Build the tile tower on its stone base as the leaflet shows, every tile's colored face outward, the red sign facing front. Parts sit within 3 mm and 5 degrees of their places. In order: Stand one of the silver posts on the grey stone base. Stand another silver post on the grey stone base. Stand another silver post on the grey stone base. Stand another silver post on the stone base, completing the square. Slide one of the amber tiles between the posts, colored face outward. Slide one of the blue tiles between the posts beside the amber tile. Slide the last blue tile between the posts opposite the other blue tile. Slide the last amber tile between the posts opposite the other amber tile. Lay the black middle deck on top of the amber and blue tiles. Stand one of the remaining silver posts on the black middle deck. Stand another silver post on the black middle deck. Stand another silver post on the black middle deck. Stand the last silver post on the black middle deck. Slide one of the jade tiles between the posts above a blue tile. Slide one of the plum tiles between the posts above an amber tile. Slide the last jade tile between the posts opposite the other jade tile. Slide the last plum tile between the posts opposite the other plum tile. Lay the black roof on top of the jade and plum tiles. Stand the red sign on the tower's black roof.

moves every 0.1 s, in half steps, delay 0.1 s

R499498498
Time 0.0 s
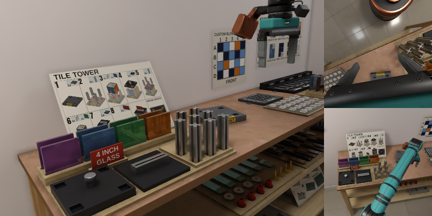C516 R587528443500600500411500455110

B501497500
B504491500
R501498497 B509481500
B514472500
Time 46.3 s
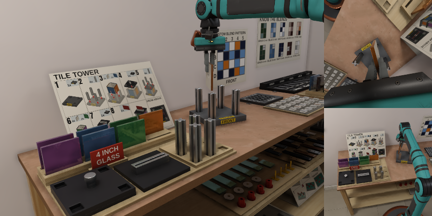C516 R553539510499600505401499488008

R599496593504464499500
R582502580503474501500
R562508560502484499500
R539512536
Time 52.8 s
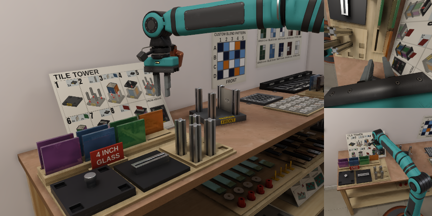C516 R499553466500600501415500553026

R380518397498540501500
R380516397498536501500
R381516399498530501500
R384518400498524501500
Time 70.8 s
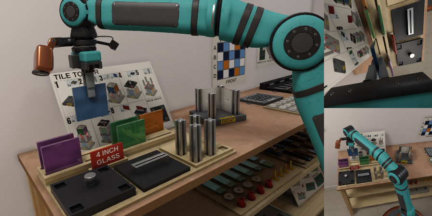C516 R450540437499600500559500419008

R574462542
R596472561499508503500
R611476575499510503500
R621482583498512501500
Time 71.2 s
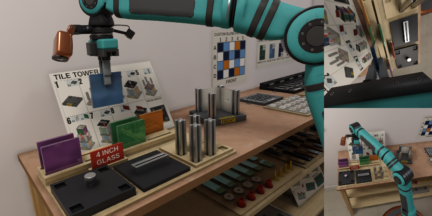C516 R464535447498600499555500417008

R623484586498512501500
R624486588500512500500
R624486588501512502500
R627486588501512502500
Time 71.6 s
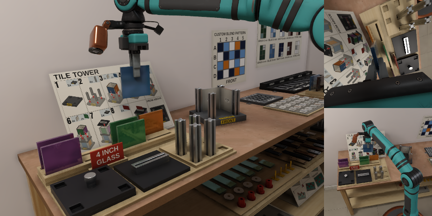C516 R486533462497600498549500413008

R627488588499512503500
R627490588499512503500
R626492587499510503500
R627494585501510502500
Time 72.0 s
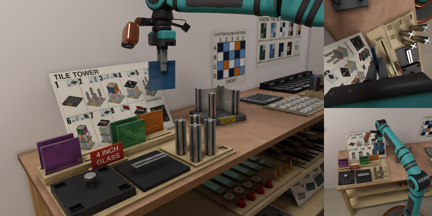C516 R507532478495600497543500410008

R629496584500510500500
R631500583500510500500
R631504580500508500500
R633508579501508502500
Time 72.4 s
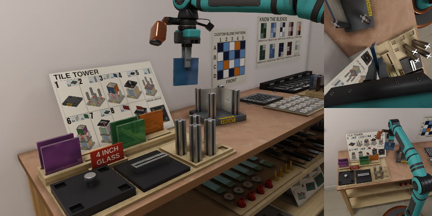C516 R530532492493600497537500407008

R632512575
R630516572500504500500
R624520566
R607526556
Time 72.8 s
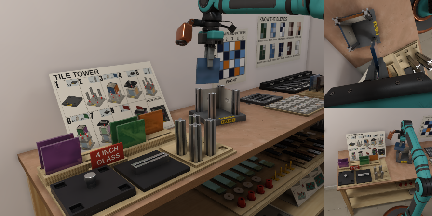C516 R549535504492600497535500406008

R586528546
R557526527
R533520517
R514512507
